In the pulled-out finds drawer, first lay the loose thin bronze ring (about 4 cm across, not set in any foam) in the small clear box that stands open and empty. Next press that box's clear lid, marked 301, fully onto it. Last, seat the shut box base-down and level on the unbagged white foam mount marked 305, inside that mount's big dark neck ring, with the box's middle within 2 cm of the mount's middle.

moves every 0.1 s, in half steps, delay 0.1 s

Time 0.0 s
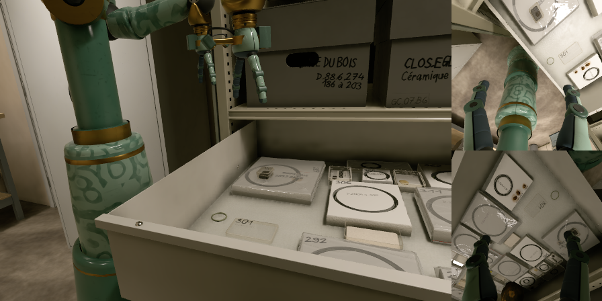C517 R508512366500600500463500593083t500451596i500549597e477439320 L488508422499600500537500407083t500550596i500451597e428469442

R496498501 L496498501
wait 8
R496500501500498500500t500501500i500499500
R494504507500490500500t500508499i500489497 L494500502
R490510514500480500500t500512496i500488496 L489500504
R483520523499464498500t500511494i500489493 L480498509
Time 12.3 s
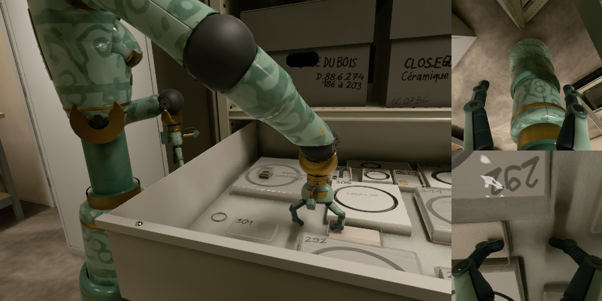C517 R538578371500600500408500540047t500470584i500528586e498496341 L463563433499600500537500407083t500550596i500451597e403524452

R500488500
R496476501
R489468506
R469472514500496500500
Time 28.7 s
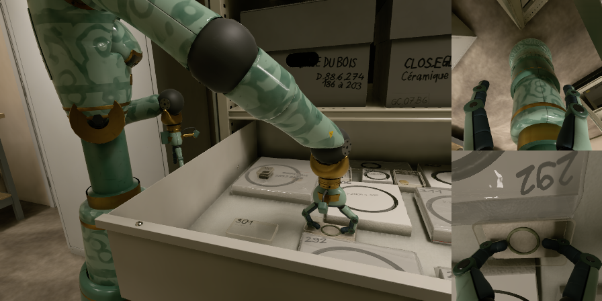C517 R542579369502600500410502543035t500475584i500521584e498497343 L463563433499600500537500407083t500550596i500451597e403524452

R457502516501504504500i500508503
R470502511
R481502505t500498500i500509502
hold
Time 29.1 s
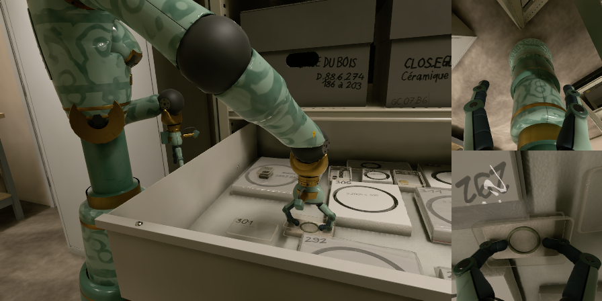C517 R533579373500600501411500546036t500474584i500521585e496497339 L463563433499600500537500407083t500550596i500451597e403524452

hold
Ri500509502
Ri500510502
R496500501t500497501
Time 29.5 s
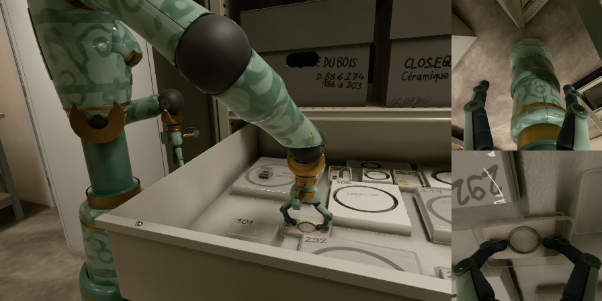C517 R533579373500600501411500545036t500474584i500521584e496497339 L463563433500600500537500407083t500550596i500451597e403524452

R496494501
R496480501500502500500i500510502e505486492
R494470500500508500500t500497500e505480485
R484470502497524499500t500501500i500498499
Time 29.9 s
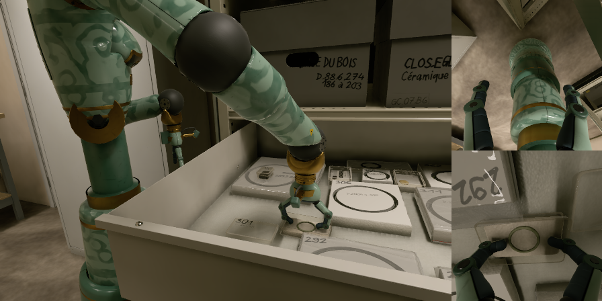C517 R533576373500600501412499547047t500472585i500530587e497494337 L463563433499600500537500407083t500550596i500451597e403524452

R474476503497540499500t500503499i500495498
R463484505500554500500t500503500i500495498
R459490504500562500500
R459492504500566500500i500498500
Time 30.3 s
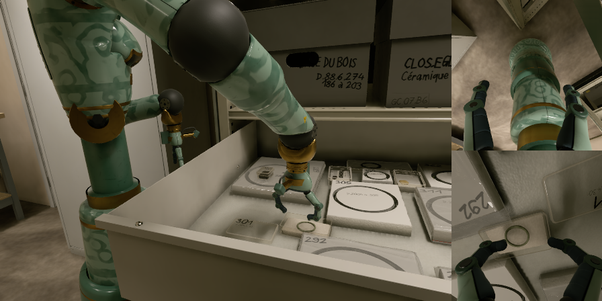C517 R528572373500600500427500568041t500474584i500526585e495493333 L463563433499600500537500407083t500550596i500451597e403524452

R460494506500566500500
R460494506500566500500
R457494505500566500500
R457494505500566500500
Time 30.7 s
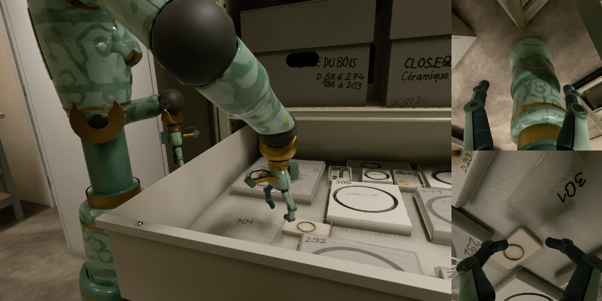C517 R520571374500600500467500594039t500475585i500524585e491494330 L463563433499600500537500407083t500550596i500451597e403524452

R459494504500564500500
R460492506500564500500
R462492506500562500500
R470494505500550500500
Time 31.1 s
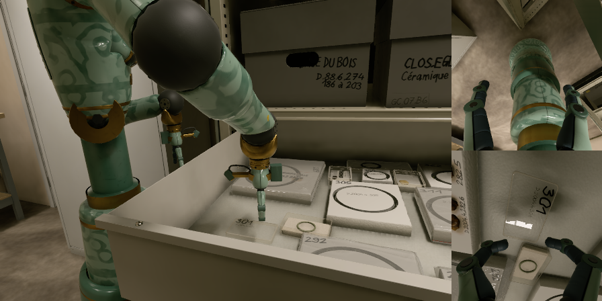C517 R510570375500600500520500598039t500475585i500524585e487495326 L463563433499600500537500407083t500550596i500451597e403524452

R480496503500534500500
R488498502500516500500
hold
hold
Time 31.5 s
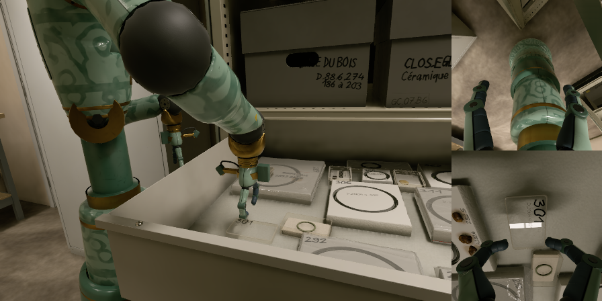C517 R507569376500600500539500592039t500475585i500524585e485495325 L463563433499600500537500407083t500550596i500451597e403524452

R498498501500500500500
Rt500498503i500503503
Rt500490510i500511510
Rt500483511i500519511
Rt500481508i500520508
Rt500486502
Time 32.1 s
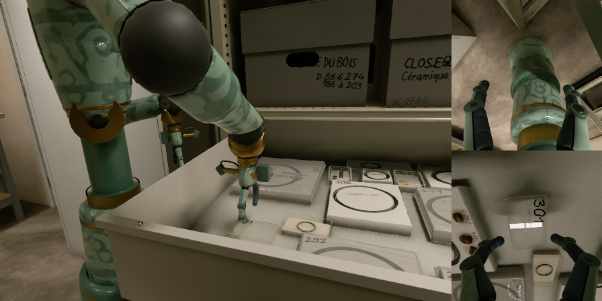C517 R507569376499600500540500592067t500462596i500540596e485495325 L463563433499600500537500407083t500550596i500451597e403524452

Rt500492500i500506500
hold
hold
R496510501t500504500i500495500
R496522501t500504501i500494502
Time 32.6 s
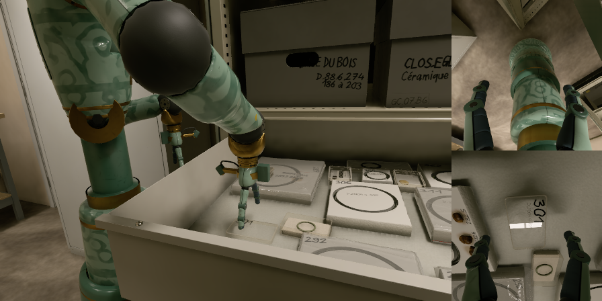C517 R507569376499600500540500592083t500451597i500549597e485496326 L463563433499600500537500407083t500550596i500451597e403524452

R497532503t500510503i500485504
R497538503t500502500i500498500
R497530503t500506501i500489501
R498516501t500497498i500505498
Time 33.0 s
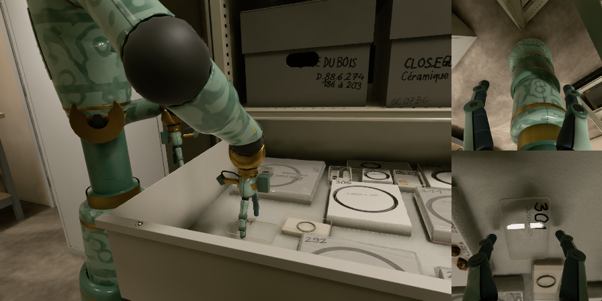C517 R507576376499600500540500592070t500458598i500539599e485499328 L463563433499600500537500407083t500550596i500451597e403524452

R498506501t500503500i500496500
R498502501499500498500t500496499i500508498
Rt500497499i500509498
R498500501t500502499i500501498
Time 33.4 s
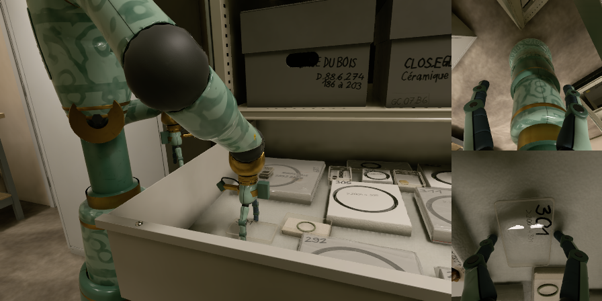C517 R506578376500600500539500592071t500457597i500539598e484500329 L463563433500600500537500407083t500550596i500451597e403524452

Rt500506499i500498499
hold
Rt500504500i500495500
Rt500502500i500495500
Ri500495500
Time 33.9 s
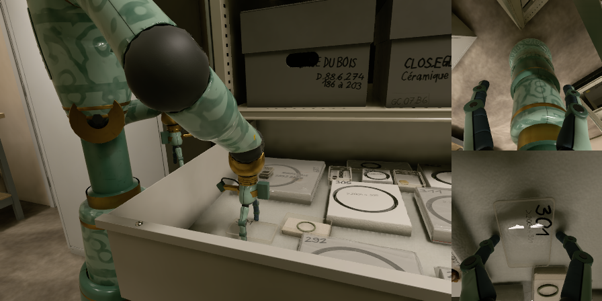C517 R506578376500600500539500592066t500462596i500539597e484500329 L463563433500600500537500407083t500550596i500451597e403524452

Rt500502500i500495500
Rt500502500i500495500
Rt500498500i500495500
Rt500503500i500494500
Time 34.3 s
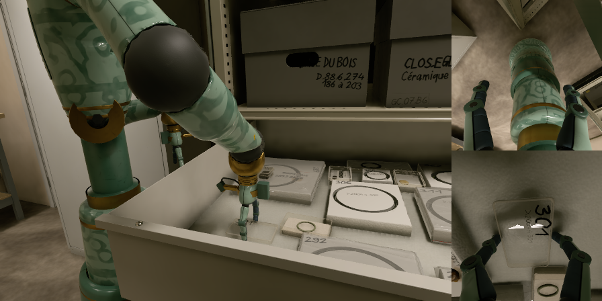C517 R507578376500600500539500592059t500463596i500533597e484500329 L463563433499600500537500407083t500550596i500451597e403524452

Rt500511500i500484499
Rt500520499i500476496
Ri500474495
Rt500521498i500472494
Rt500520497
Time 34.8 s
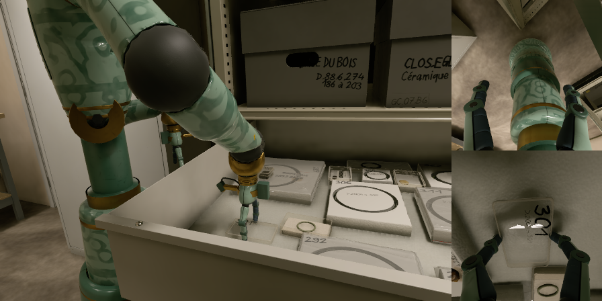C517 R507578376500600500539500592055t500466597i500531597e484500329 L463563433499600500537500407083t500550596i500451597e403524452

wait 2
R498490501
R498478501
R501466502
R509460501
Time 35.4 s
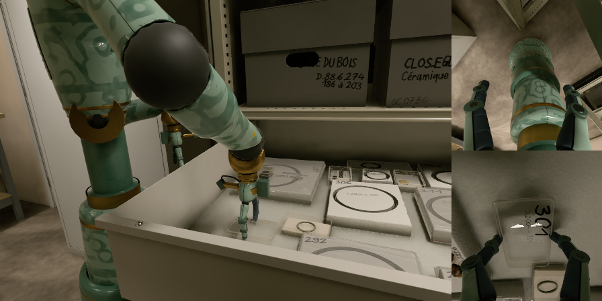C517 R507576376500600500539500592055t500466596i500531597e484499328 L463563433499600500537500407083t500550596i500451597e403524452

R532466499499500503500
R554478497498502505500
R571490497496504506500
R578496497496504506500e534500534
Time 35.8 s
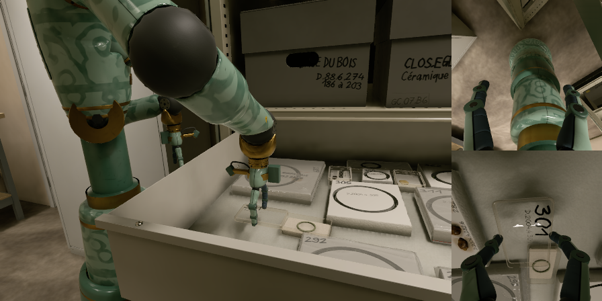C517 R515570375498600499540502591055t500466596i500531597e489496330 L463563433499600500537500407083t500550596i500451597e403524452

R580498496496504506500
R571498495
R548502497497502503500
R523506500
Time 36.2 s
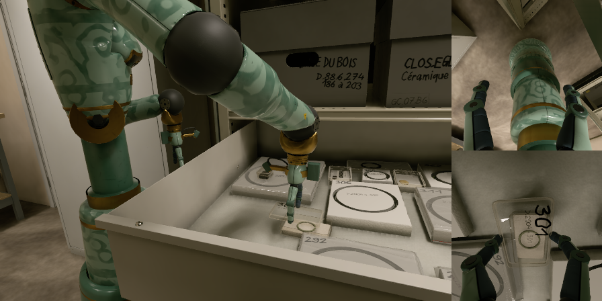C517 R531570374494600496542506590055t500466596i500531597e495497337 L463563433499600500537500407083t500550596i500451597e403524452

R509504501
hold
hold
hold
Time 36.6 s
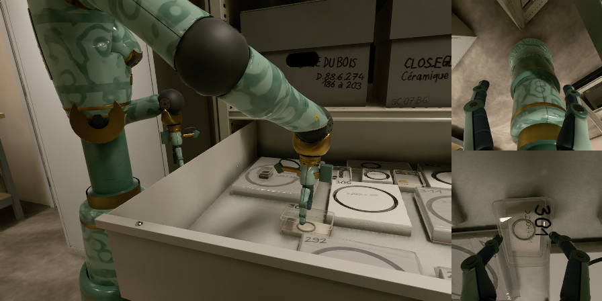C517 R534571374493600495543507590055t500466596i500531597e496498339 L463563433499600500537500407083t500550596i500451597e403524452

R496504500
R495508498500502500500
R496510500
R496508501
R494504500
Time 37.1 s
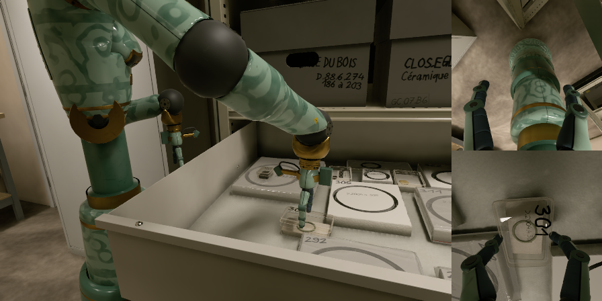C517 R533572374493600496543507590055t500466596i500531597e495498339 L463563433499600500537500407083t500550596i500451597e403524452

R493500498
R492498496
R491498499
R494500500502500495500
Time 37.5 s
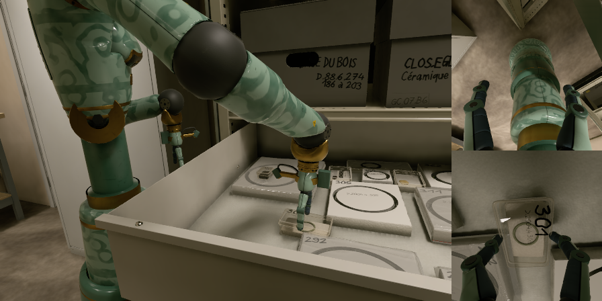C517 R532573373493600496543507590055t500466596i500531597e495498339 L463563433500600500537500407083t500550596i500451597e403524452

R496502500505500492500
R496502500505500492500
R496502500505500492500
hold
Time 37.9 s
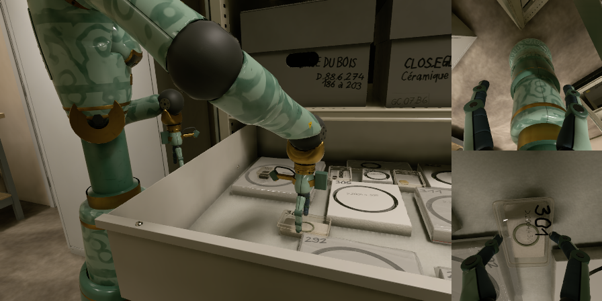C517 R532574373497600498544503590055t500466596i500531597e493498337 L463563433499600500537500407083t500550596i500451597e403524452

R498500501501500497500
hold
hold
Rt500515499i500478497
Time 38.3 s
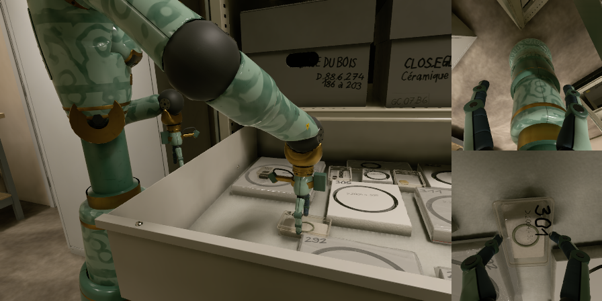C517 R532574373500600500544500590055t500466596i500531597e493498336 L463563433499600500537500407083t500550596i500451597e403524452

Rt500505500i500492500
Rt500499500i500501500
Rt500497500i500503500
Rt500495500i500505500
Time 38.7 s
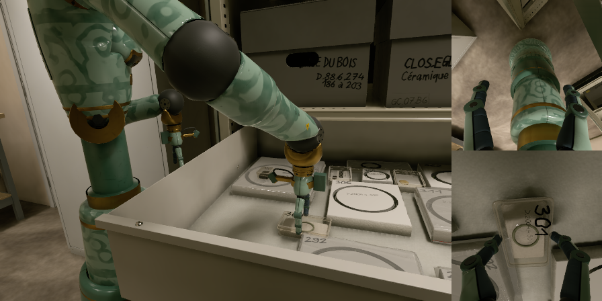C517 R532574373500600500544500590058t500464596i500533597e493498336 L463563433499600500537500407083t500550596i500451597e403524452

Rt500494500i500507500
Rt500497500i500505500
Ri500502500
R496496501t500501500
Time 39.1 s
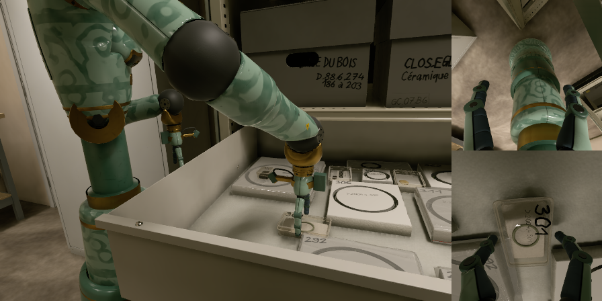C517 R532574373500600500544500590069t500459596i500539597e493498336 L463563433499600500537500407083t500550596i500451597e403524452

R498490501
R499484498t500508500i500495500
R501482497t500512500i500488500
R503482497
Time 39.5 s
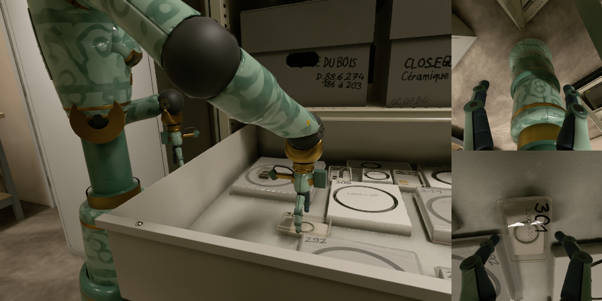C517 R532572373500600500544500590057t500467596i500534597e493497335 L463563433499600500537500407083t500550596i500451597e403524452

Rt500506500i500494500
Rt500504500i500495500
Rt500495500i500495499
R498502501t500507499i500479495
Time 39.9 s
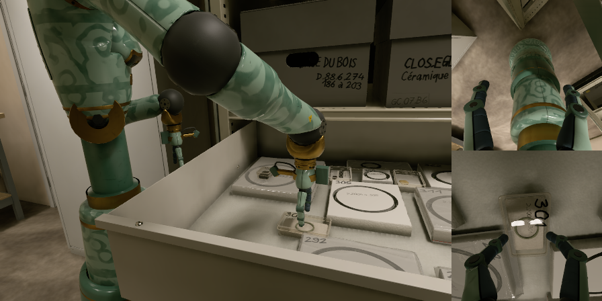C517 R533571373500600500544500590044t500472597i500526597e493497334 L463563433499600500537500407083t500550596i500451597e403524452

R498506501t500501500i500499500
R496508501t500502500i500501501
R496508501t500499500i500509502
R498506501
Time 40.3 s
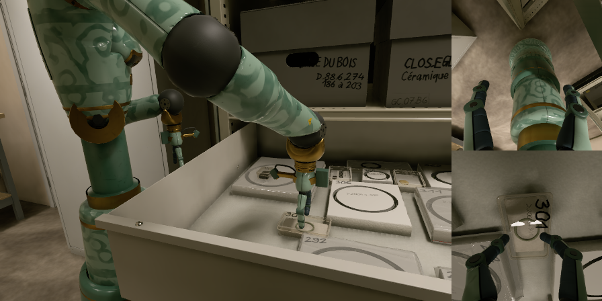C517 R532573373500600500544500590037t500474596i500522597e493498335 L463563433499600500537500407083t500550596i500451597e403524452

R498506501
R498508501t500501500i500504500
R498510501i500505500
R498512501i500506501
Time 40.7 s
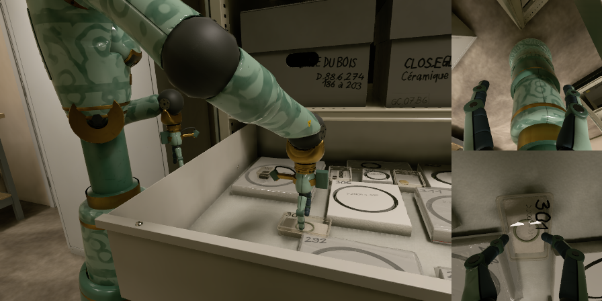C517 R533573373500600500544500590038t500473596i500522595e493498336 L463563433500600500537500407083t500550596i500451597e403524452

R498512501
R498514501t500502501i500507502
R497516499i500508502
Ri500509502
Rt500503501i500510503
Ri500510503
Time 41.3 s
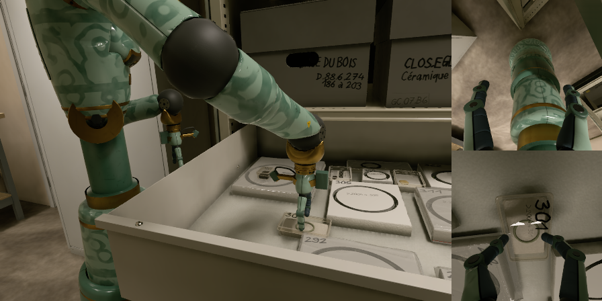C517 R533573373500600500544500590038t500474596i500522596e493498336 L462563433500600500537500407083t500550596i500451597e403524452

Ri500511503
hold
Ri500512502
R496510501
R496504501500500500500t500503501i500513502
R496496501499500496500i500513502
R497488503497500491500t500497501i500518501
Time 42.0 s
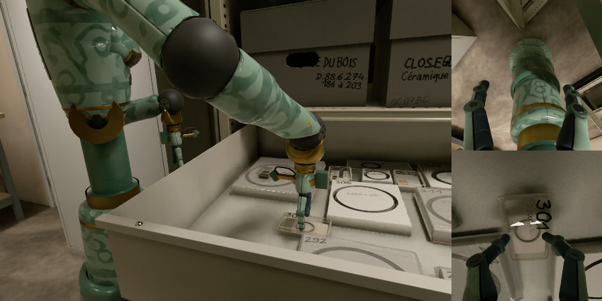C517 R533573372500600500544500590038t500476597i500525597e493498335 L463563433499600500537500407083t500550596i500451597e403524452

R497488503494500483500t500482500i500528495
R494492502490500478500t500482499i500513498
R494496502487500477500i500502499
R494498502488500474500t500495499i500494501
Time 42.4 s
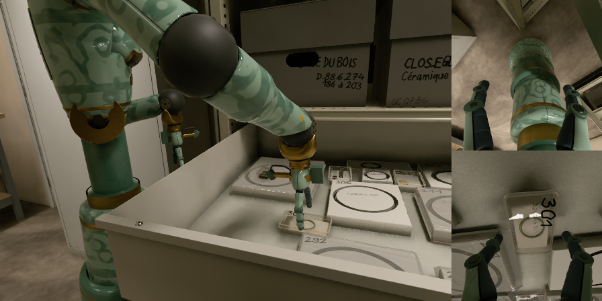C517 R533571373511599495543500590076t500462597i500549596e492497334 L463563433499600500537500407083t500550596i500451597e403524452

R495498504488500474500
R497498503489500476500
R497498503489500476500
R494502502490500478500
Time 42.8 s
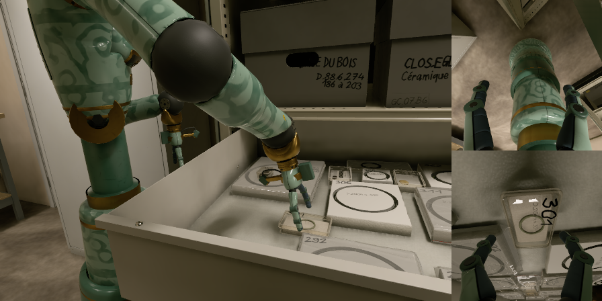C517 R533571373530594486543500590075t500457596i500543597e490499333 L463563433499600500537500407083t500550596i500451597e403524452

R494510502493500486500
R497518503497500492500
R498516501499500496500
R498512501
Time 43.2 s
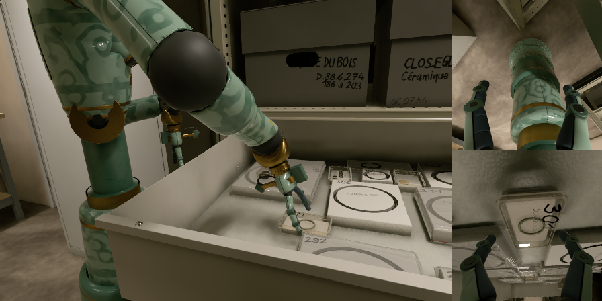C517 R532574373539590482543500590075t500457596i500543597e489502335 L463563433499600500537500407083t500550596i500451597e403524452

hold
hold
hold
Rt500505500i500495500
hold
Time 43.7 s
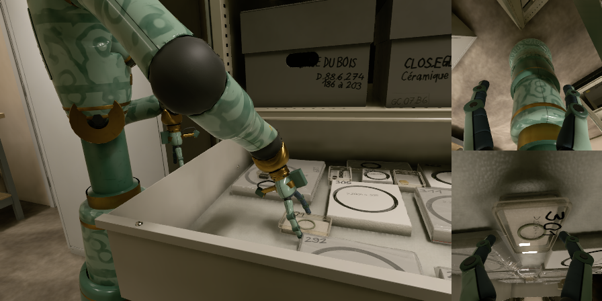C517 R532575373539590481543500590073t500458596i500542597e488502336 L463563433500600500537500407083t500550596i500451597e403524452

Ri500495500
Rt500502500i500495500
Ri500495500
Rt500498500i500495500
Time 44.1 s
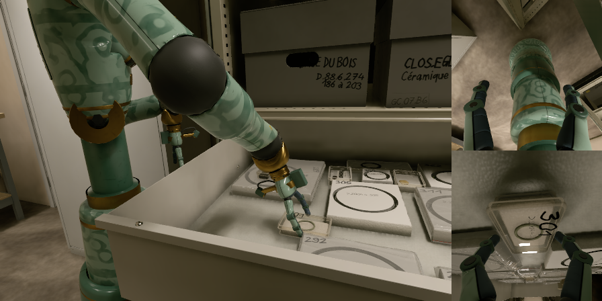C517 R532575373539590481543500590063t500463596i500536597e488502336 L463563433499600500537500407083t500550596i500451597e403524452

Rt500497500i500495500
Rt500497500i500494500
Ri500495500
Ri500495500
